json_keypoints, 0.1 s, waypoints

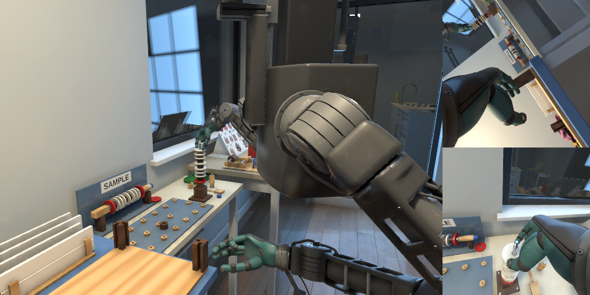R 208 -695 255, 36 21 -91, 50 -86 0, 23, tips 15 20 124, 16 72 125, 7 45 63, -10 43 56. L 188 42 129, 97 23 -2, -23 97 -1, 45, tips 15 -17 124, 24 -77 126, 7 -77 125, -10 -40 66. Base. Camera 262 689 557, -11 -97 -22, -99 11 0
{"right": {"points": [164.7, -720.3, 363.6, 196.9, -676.2, 254.6, 218.6, -713.5, 254.5], "thumb": [15.3, 20.3, 124.3], "index": [15.6, 72.4, 125.3], "middle": [6.5, 44.7, 63.1], "ring": [-10.3, 43.0, 56.2]}, "left": {"points": [71.1, 14.7, 131.1, 180.6, 73.7, 128.3, 195.4, 9.9, 128.8], "thumb": [15.5, -16.6, 124.1], "index": [23.6, -76.9, 125.8], "middle": [6.5, -77.2, 125.4], "ring": [-10.1, -40.1, 65.9]}, "base": [0.0, 0.0, 0.000]}

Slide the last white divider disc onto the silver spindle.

{"right": {"points": [164.8, -720.1, 364.4, 197.2, -676.4, 255.4, 218.5, -713.0, 255.3], "thumb": [15.1, 18.8, 124.3], "index": [15.4, 73.8, 125.2], "middle": [6.5, 44.3, 68.2], "ring": [-10.3, 41.1, 61.7]}, "left": {"points": [71.2, 14.5, 130.7, 180.5, 74.0, 128.3, 195.5, 9.6, 128.9], "thumb": [15.4, -16.8, 124.1], "index": [23.7, -76.9, 125.8], "middle": [6.6, -77.0, 125.4], "ring": [-9.9, -40.1, 66.2]}, "base": [-0.1, -0.1, 0.000]}
